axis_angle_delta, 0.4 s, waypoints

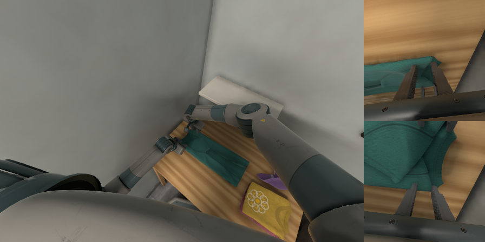R 651 55 32, 20 -10 -97, 42 91 0, 35. L 523 114 33, 51 -24 -82, 43 91 0, 35. Base. Head 14 54. Camera 126 19 867, 56 14 -81, 25 -97 0

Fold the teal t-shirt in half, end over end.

right position: 0.1 -0.1 -1.5; rotation: -0.17 -0.97 0.15 0.1
left position: -0.1 0.0 -1.4; rotation: 0.21 -0.97 0.15 0.2
base: 0.0 0.0 0.0
head: 0.1 0.0
